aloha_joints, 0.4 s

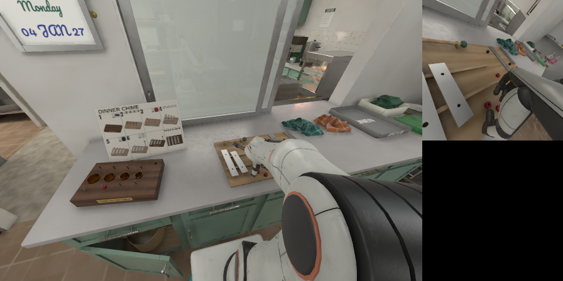R joints 21 -11 139 -59 34 68, 447 -225 951, 1 -2 -100, 52 -85 2, 28, tips 23 32 155, 23 101 157, 9 62 105, -14 57 94, -31 56 85. Torso joints 486. Base. Camera 24 138 1563, 75 -17 -64, -21 -98 0
[0.375, -0.191, 2.425, -1.029, 0.593, 1.190, 0.21, 0.023, 0.032, 0.155, 0.023, 0.101, 0.157, 0.009, 0.062, 0.105, -0.014, 0.057, 0.094, -0.031, 0.056, 0.085, 0.486, 0.000, 0.000, 0.000]

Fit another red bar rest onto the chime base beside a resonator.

[0.374, -0.180, 2.429, -1.046, 0.583, 1.216, 0.17, 0.024, 0.039, 0.155, 0.023, 0.096, 0.157, 0.009, 0.062, 0.105, -0.014, 0.058, 0.093, -0.030, 0.056, 0.085, 0.486, 0.000, 0.000, 0.000]
